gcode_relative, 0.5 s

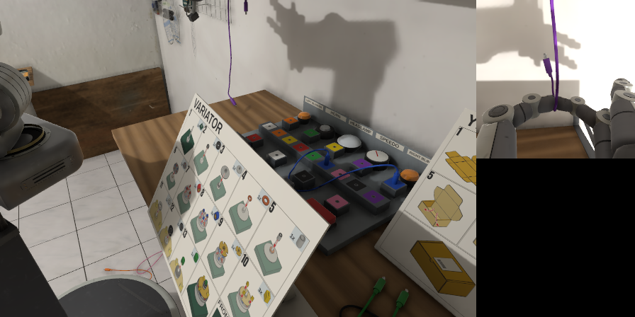R 725 -156 1262, 91 -35 -20, 37 93 4, 0, tips 0 -11 158, 30 103 174, 0 6 160, -30 95 176. Base. Camera -184 -755 1384, 69 47 -56, 54 -84 -4

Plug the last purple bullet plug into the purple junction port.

G91 G1 X8.8 Y7.8 Z-5.1 A0.4 B0.7 C1.7 S0.0
M100 (thumb) 0.0 9.9 -6.0
M100 (index) 0.0 5.1 -3.5
M100 (middle) 0.0 -14.9 -8.6
